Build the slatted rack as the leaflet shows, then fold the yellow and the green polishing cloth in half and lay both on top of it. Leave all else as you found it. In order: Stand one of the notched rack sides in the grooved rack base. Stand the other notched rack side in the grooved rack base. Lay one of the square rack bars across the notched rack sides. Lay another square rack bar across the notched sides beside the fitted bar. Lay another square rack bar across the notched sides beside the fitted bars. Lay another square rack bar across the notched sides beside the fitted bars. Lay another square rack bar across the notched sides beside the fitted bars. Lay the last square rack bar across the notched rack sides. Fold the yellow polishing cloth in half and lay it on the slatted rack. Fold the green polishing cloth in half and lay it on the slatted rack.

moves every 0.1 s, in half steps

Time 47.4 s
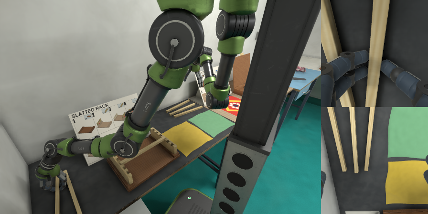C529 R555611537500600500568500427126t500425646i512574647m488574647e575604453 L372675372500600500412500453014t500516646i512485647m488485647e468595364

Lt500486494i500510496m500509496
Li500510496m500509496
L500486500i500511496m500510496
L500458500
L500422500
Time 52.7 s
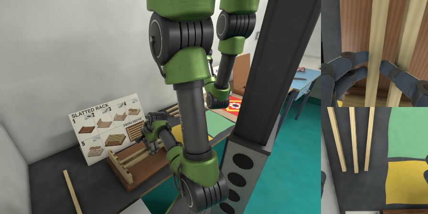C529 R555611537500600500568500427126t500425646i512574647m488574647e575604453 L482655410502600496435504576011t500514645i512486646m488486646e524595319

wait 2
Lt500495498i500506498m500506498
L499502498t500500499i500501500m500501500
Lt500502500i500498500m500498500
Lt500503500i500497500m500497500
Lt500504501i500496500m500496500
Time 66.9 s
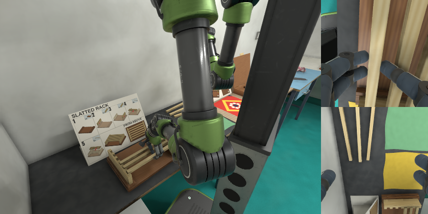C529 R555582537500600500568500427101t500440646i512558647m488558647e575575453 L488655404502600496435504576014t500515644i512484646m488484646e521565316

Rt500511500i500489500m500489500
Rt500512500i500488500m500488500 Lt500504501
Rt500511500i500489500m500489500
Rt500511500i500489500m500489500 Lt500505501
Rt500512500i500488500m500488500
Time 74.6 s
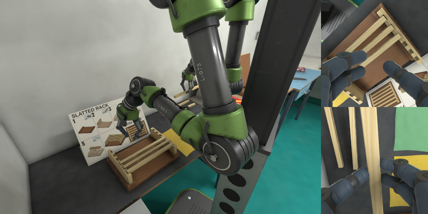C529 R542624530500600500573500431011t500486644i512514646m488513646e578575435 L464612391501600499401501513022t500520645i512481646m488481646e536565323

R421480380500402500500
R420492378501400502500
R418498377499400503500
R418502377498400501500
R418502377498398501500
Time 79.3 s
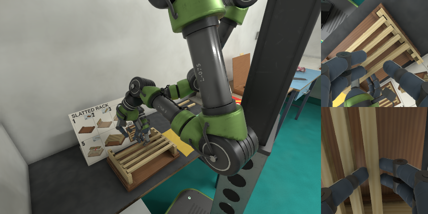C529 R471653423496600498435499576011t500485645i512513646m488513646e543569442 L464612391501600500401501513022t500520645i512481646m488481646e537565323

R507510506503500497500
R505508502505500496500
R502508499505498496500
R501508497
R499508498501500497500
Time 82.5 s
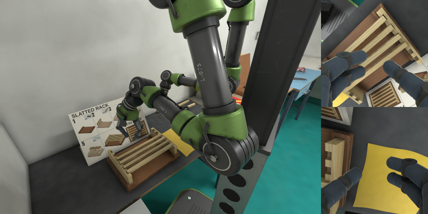C529 R500640477500600500560500580032t500475645i512524647m488524647e580575441 L464612391501600500401501513022t500520645i512481646m488481646e537565323

R580500646503608501500
R580498646503608501500
R580498646503606501500
R579498644502606499500
R580500646502606499500
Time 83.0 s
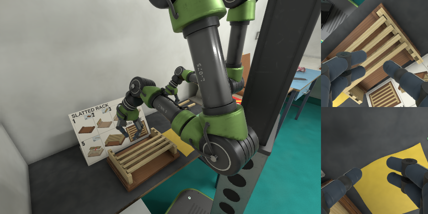C529 R513640502499600500596501528032t500475645i512524647m488524647e580575437 L464612391501600500401501513022t500520645i512481646m488481646e537565323

R580500646502606499500
R580500646502606499500
R580502646502606499500
R577506645502606499500
R573528636502600499500
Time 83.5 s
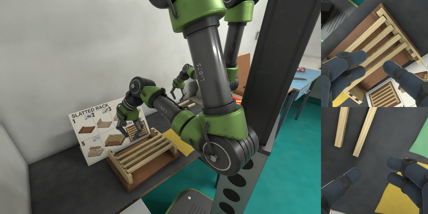C529 R530640532499600499588500452032t500475645i512524647m488524647e575575444 L464612391501600500401501513022t500520645i512481646m488481646e537565323

R562562617504584498500
R547600589504564498500
R529630555504538498500
R514634526
R506618508
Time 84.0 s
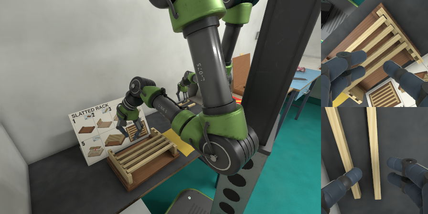C529 R538655549499600500562500421032t500475645i512524647m488524647e572574457 L464612391501600500401501513022t500520645i512481646m488481646e537565323

R503586501502502499500
R502550499
hold
hold
hold
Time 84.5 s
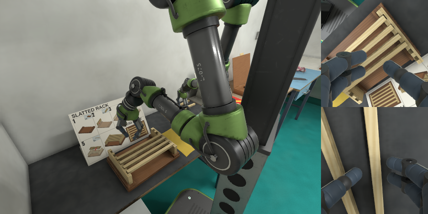C529 R539669550500600500560500420032t500475645i512524647m488524647e570573462 L464612391501600499401501513022t500520645i512481646m488481646e537565323

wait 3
R499500498
R498500496
hold
hold
R499498498
hold
hold
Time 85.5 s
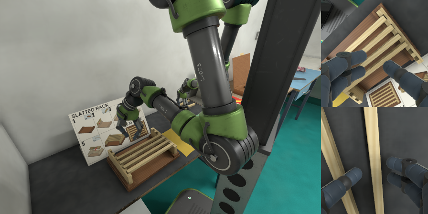C529 R538669549500600500560501420032t500475645i512524647m488524647e570573462 L464612391501600499401501513022t500520645i512481646m488481646e536565323

R499510498
R499522498499500498500t500503500i500498500m500498500
R499532498t500503499i500497499m500497499
R501532497t500503500i500496500m500496500
R501522497t500504500i500495500m500495500
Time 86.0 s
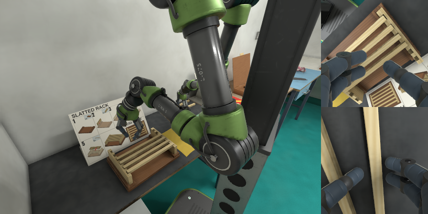C529 R538673549501600500560500420027t500477645i512522646m488522646e569572465 L464612391501600499401501513022t500520645i512481646m488481646e537565323

R501512497i500495500
Rt500504500i500495500m500495500
Rt500504500i500495500m500495500
Rt500504500i500495500m500495500
Rt500504501i500495500m500495500
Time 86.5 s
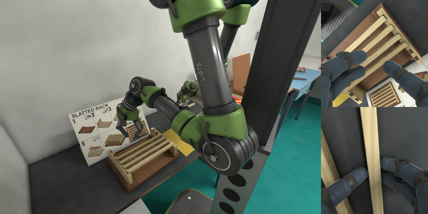C529 R538675549501600500560500420016t500483645i512515647m488515647e569572466 L464612391501600499401501513022t500520645i512481646m488481646e536565323

Rt500504501i500494500m500495500
Rt500501500i500499500m500499500
Rt500505497i500495498m500495498
Rt500510495i500492496m500492496
Rt500513494i500490495m500490495
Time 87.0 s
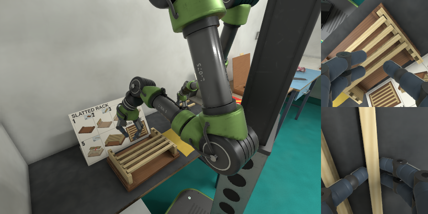C529 R538675549501600500560500420012t500484645i512513647m488513647e569572466 L464612391501600499401501513022t500520645i512481646m488481646e536565323

R500494500m500491496
R502472499i500490496m500490496
R501442497
R501402497
R501372497
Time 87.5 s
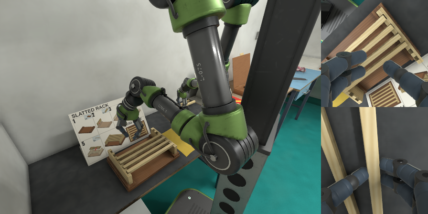C529 R538666549500600500560500420011t500485645i512513646m488513646e570573462 L464612391501600499401501513022t500520645i512481646m488481646e536565323

R500350496
R500344489500496500500
R492352468500482500500
R485368439498462501500
R474404404498438501500
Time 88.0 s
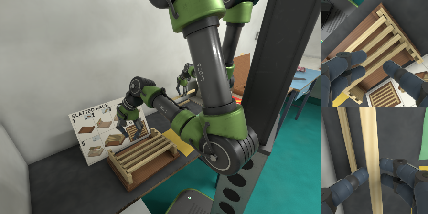C529 R537641546500600500566500425011t500485645i512513646m488513646e573575450 L464612391501600499401501513022t500520645i512481646m488481646e536565323

R468440376500420500500
R461470357500408500500
R458488350500402500500
R457496348498400501500
R455500349498400501500
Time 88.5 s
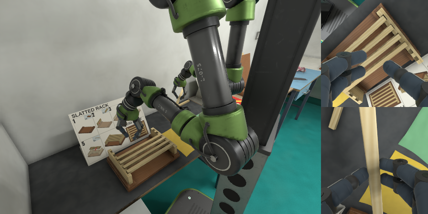C529 R529633517501600501598499479011t500485645i512513646m488513646e579575435 L464612391501600499401501513022t500520645i512481646m488481646e536565323

R452502351498400501500
R448502352498400501500
R444502357496400502500
R436502360496398502500
R432502364496398502500
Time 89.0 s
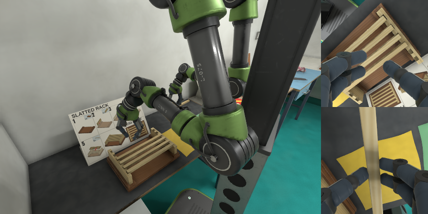C529 R519633490501600501590499544011t500485645i512513646m488513646e586573429 L464612391501600500401501513022t500520645i512481646m488481646e536565323

R424502367498400501500
R417502371498400501500
R412502373498400501500
R405502378496400502500
R398502382496400502500
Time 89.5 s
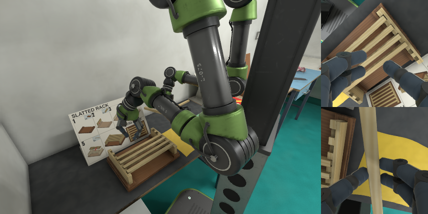C529 R504633468501600501549498587011t500485645i512513646m488513646e586574437 L464612391501600499401501513022t500520645i512481646m488481646e536565323

R392502384496400502500
R387500387498400501500
R382500391499402503500
R377502393500404504500
R378508395498404505500
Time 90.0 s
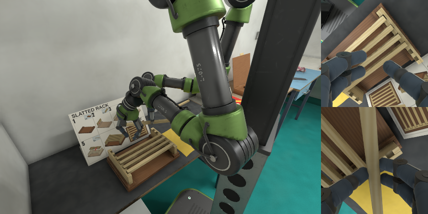C529 R483633447499600502486498599011t500485645i512513646m488513646e565574446 L464612391501600499401501513022t500520645i512481646m488481646e536565323

R383520397498408505500
R404550410498418501500
R428578425499434498500
R462588451500456496500
R488580473498476496500
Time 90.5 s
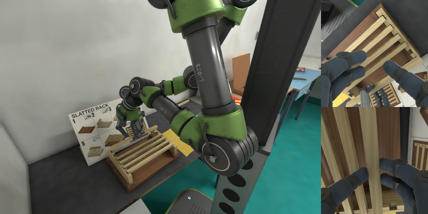C529 R464645430499600501437499578011t500485645i512513646m488513646e538567444 L464612391501600500401501513022t500520645i512481646m488481646e536565323

R504554489 L504498500
hold
R506510499500500500500
hold
hold
hold
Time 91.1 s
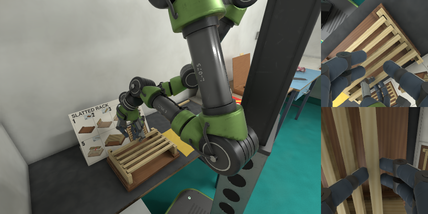C529 R465651429500600500435500576011t500485645i512513646m488513646e534566443 L464612391501600500401501513022t500520645i512481646m488481646e537565323

hold
R504502505499500507500
R508504507499500512500
R512508508500500513500
R511508504
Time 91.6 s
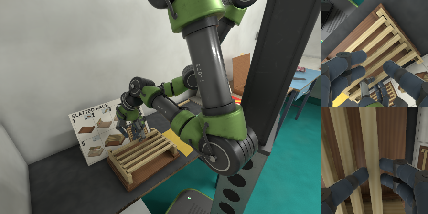C529 R465651430496600500435498576011t500485645i512513646m488513646e538567444 L464612391501600500401501513022t500520645i512481646m488481646e537565323

R509512500
R504512500
R506512504502500499500
R507508506503500497500
R506508504505500496500
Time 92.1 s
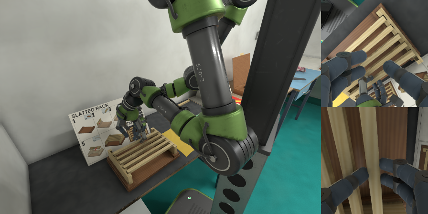C529 R466654430495600500435496576011t500485645i512513646m488513646e539568444 L464612391501600500401501513022t500520645i512481646m488481646e536565323

R504508500
R501510497503500497500
R501508497
hold
R502502499
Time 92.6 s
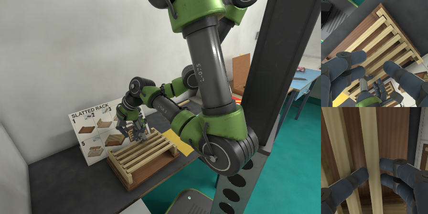C529 R466655430497600502435496576011t500485645i512513646m488513646e536566444 L464612391501600500401501513022t500520645i512481646m488481646e536565323

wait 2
Rt500510497m500491497
Rt500505499i500496499m500496499
Rt500499500i500501500m500501500
Rt500498500i500502500m500502500
Rt500497500i500503500m500503500
Rt500496500i500503500m500503500
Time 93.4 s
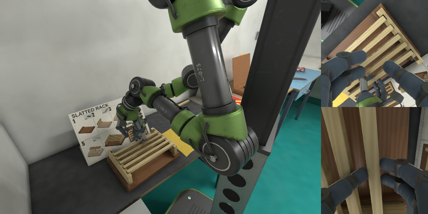C529 R466655430497600502435497576013t500485644i512515647m488515647e536566444 L464612391501600500401501513022t500520645i512481646m488481646e536565323

hold
Rt500496501
R504500498t500495501
R504480500
R505452502500502500500t500495501
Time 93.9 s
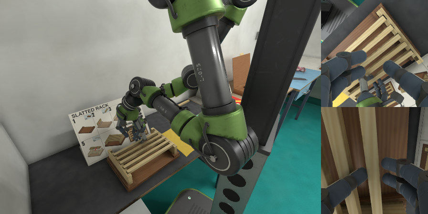C529 R466655430497600502435497576017t500483644i512517647m488517647e536567444 L464612391501600500401501513022t500520645i512481646m488481646e537565323

R517426523500518500500t500495502
R531410554500538500500t500497501i500503500m500503500
R550424591500562500500t500491501i500511500m500511500
R565448620500582500500t500483500i500519500m500520500
R575474637499594498500t500480500i500522500m500522500
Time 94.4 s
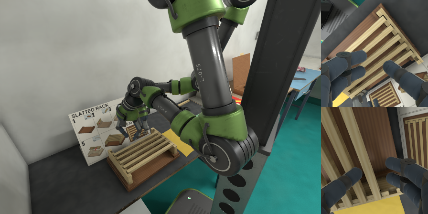C529 R471641441498600503457497590037t500472646i512526647m488526647e550571447 L464612390501600500401501513022t500520645i512481646m488481646e537565323

R579490644499600498500
R580496646499602498500
R580498646500602500500
R580498646500602500500
R580498646500602500500
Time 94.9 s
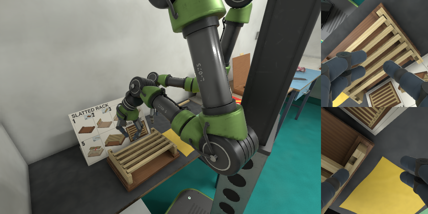C529 R485640467500600502516498599067t500457646i512542647m488541647e567575448 L464612391501600500401501513022t500520645i512481646m488481646e537565323

R580498646502602499500
R580500648502602499500
R580500648502602499500
R579500649503604501500
R580500648503604501500
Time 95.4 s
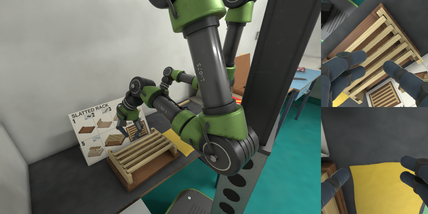C529 R501640498501600500579499561068t500457646i512542647m488542647e573575446 L464612391501600500401501513022t500520645i512481646m488481646e537565323

R579500649503604501500
R580498648502602499500
R579498649502602499500
R579498649502602499500
R579498649503602501500
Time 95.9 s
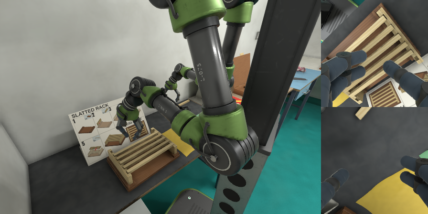C529 R516640526501600499600499496068t500457646i512542647m488542647e572575450 L464612391501600500401501513022t500520645i512481646m488481646e537565323

R579502649503602501500
R578508647503602501500
R570536635503592501500
R561570615504578498500
R544608581504556498500
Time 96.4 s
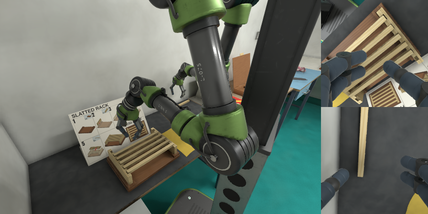C529 R530644554499600499577500437068t500457646i512542647m488542647e570573462 L464612391501600500401501513022t500520645i512481646m488481646e537565323

R526634548
R511632519
R502614505
R502576499502502499500
R501542497
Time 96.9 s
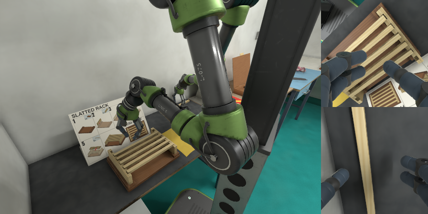C529 R533667560500600500568500426068t500457646i512542647m488542647e566569475 L464612391501600499401501513022t500520645i512481646m488481646e537565323

hold
hold
hold
hold
R513506505
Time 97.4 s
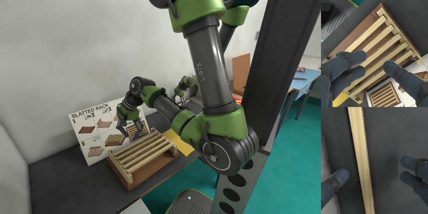C529 R533670560500600500567500426068t500457646i512542647m488542647e566569476 L464612391501600499401501513022t500520645i512481646m488481646e537565323

R523514512
R523528512
R517536508
R512532497
R513518490
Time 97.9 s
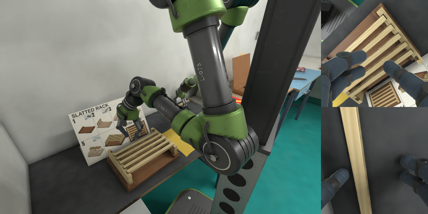C529 R536675561500600500567500426068t500457646i512542647m488542647e566566482 L464612391501600499401501513022t500520645i512481646m488481646e537565323

R516506482
R520500476
R523500472
R521500473i500497500m500497500
R508500483t500504500
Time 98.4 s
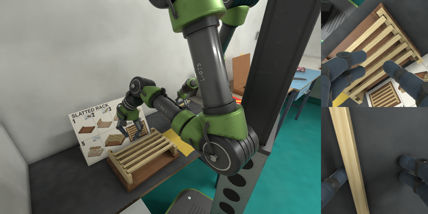C529 R540676558500600500567500426067t500457646i512541647m488541647e568569477 L464612391501600499401501513022t500520645i512481646m488481646e537565323

R495498494t500508499i500494499m500494499
R485498500t500513498i500492499m500492499
R479498503t500509499i500494500m500494500
R476496506t500514498i500489499m500489499
R476496506t500509499
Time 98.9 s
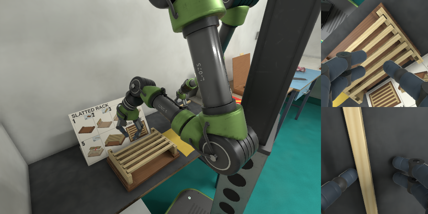C529 R537676558500600500567500426041t500472644i512530646m488530646e567568477 L464612391501600499401501513022t500520645i512481646m488481646e536565323

R476496506t500510499i500490499m500490499
R477496504t500499502i500499501m500499501
R484496503t500499501i500501501m500501501
Rt500504500i500497500m500497500
Rt500501500i500499500m500499500
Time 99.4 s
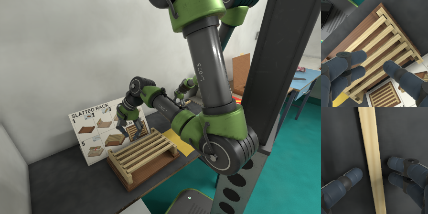C529 R533675559500600500567500426031t500477644i512525646m488524646e565567480 L464612391501600499401501513022t500520645i512481646m488481646e536565323

Rt500504500i500496500m500496500
Rt500496501i500501501m500501501
hold
Rt500498501i500501501m500501501
R500498496500496500500t500504500i500498500m500498500
R498498496503492501500t500502500i500498500m500498500
